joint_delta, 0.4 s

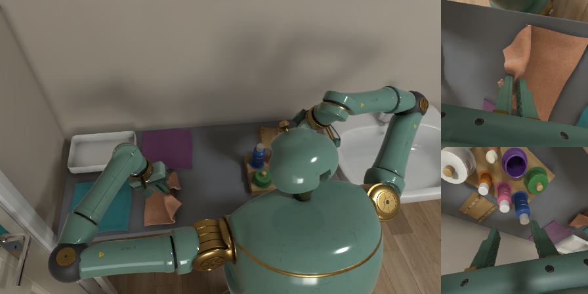R joints 139 43 -74 132 -102 104 -158, 408 -99 221, 32 26 -91, -64 77 0, 48. L joints 11 94 16 127 149 -98 59, 403 311 75, -6 -42 -91, 14 90 -42, 8. Torso joints 139. Base. Camera -149 337 996, 58 -21 -79, -27 -96 6

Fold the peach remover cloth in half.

R497500498501498498501500 L470324535375584343459499 T502 B500500500
